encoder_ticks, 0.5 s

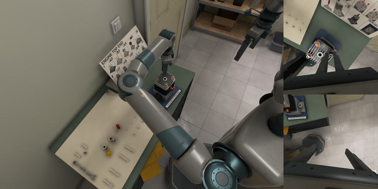R joints 159 -16 130 133 35 51 109, 354 -401 327, 0 0 -100, 0 -100 0, 128. L joints 98 7 -94 81 -81 88 133, 622 -60 192, 0 0 -100, 85 -52 0, 21. Torso joints 742. Base. Camera 168 412 988, 44 -27 -86, -62 -78 -6
3857,1866,3523,3562,2445,2624,3290,128,3169,2123,978,2973,1123,3049,3561,21,742,0,0,2048

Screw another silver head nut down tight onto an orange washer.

3857,1865,3522,3563,2445,2624,3290,128,3155,2124,999,2973,1108,3069,3086,0,742,0,0,2048
